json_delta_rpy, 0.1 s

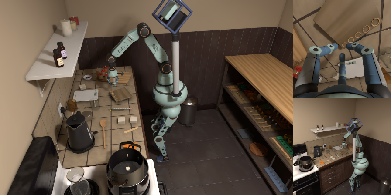R 455 31 1028, 1 -1 -100, 75 66 0, 26, tips 0 -21 147, 18 10 147, -18 11 147. Base. Camera 328 1704 2034, -8 -81 -57, -99 11 -2

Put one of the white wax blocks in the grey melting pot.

{"arm": {"position": {"x": -5.6, "y": 21.6, "z": -0.4}, "rotation": {"roll": 0.0, "pitch": 0.0, "yaw": -2.7}}}
